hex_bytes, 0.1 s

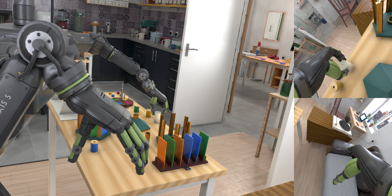R -46 253 444, 0 100 0, 100 0 4, 96, tips 15 -12 123, 21 106 124, 4 106 125, -13 107 122, -28 104 102. L 111 501 1412, 0 100 -1, -100 0 1, 29, tips 15 -24 124, 24 -68 125, 7 -68 126, -10 -40 60, -21 -40 54. Base. Camera 1356, 3 29 96, 99 -10 0

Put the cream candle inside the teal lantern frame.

8008008008008008000008008008008008008008008008008008008008008008008028017E3800800800DA98008008008008008008008008008017FA7F0800800800800800800
